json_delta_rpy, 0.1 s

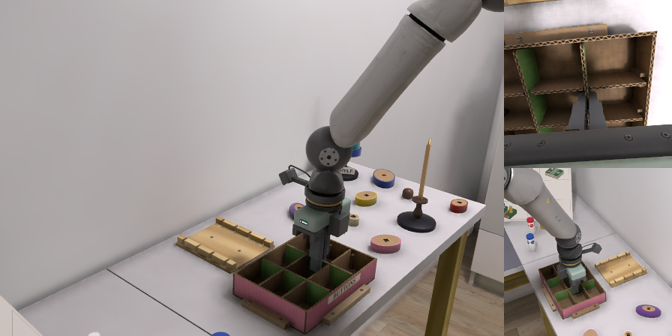R 498 194 34, 1 0 -100, -1 -100 0, 3. Camera 16 963 599, 59 -70 -39, -76 -65 3

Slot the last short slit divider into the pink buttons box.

{"arm": {"grip": 0.18}}
